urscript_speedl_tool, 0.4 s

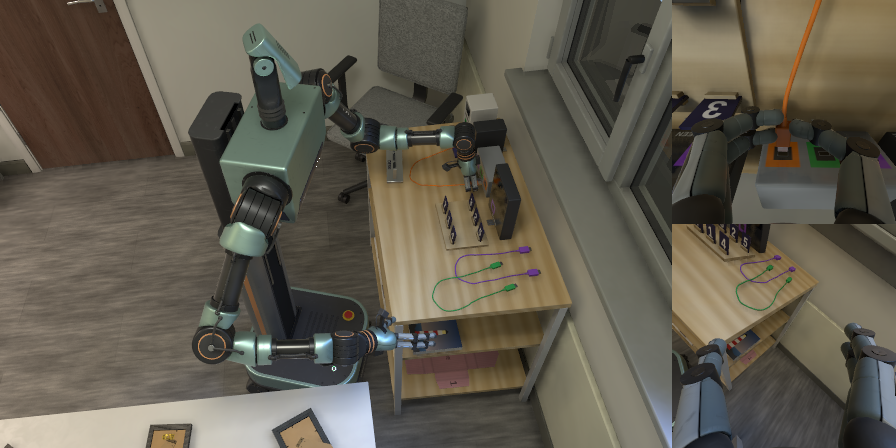R 95 1417 778, 74 49 45, 65 -38 -65, 126, tips 0 -75 146, 12 74 147, -12 74 147. L 353 1515 1389, 18 98 1, -4 0 100, 7, tips 0 14 129, 12 -8 129, -12 -14 130. Base. Camera 1558, -6 77 63, 100 8 0

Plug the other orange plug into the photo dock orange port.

speedl(in_tool([0.000, 0.000, 0.000, 0.00, 0.00, 0.00]), a=5) # right
rq_move(0) # right
set_thumb([0.000, 0.000, 0.000]) # right
set_index([0.000, 0.000, 0.000]) # right
set_middle([0.000, 0.000, 0.000]) # right
speedl(in_tool([-0.007, 0.002, 0.014, 0.00, 0.00, 0.00]), a=5) # left
rq_move(255) # left
set_thumb([0.000, 0.000, 0.000]) # left
set_index([0.000, 0.000, 0.000]) # left
set_middle([0.000, 0.000, 0.000]) # left
set_base([0.000, 0.000, 0.000])
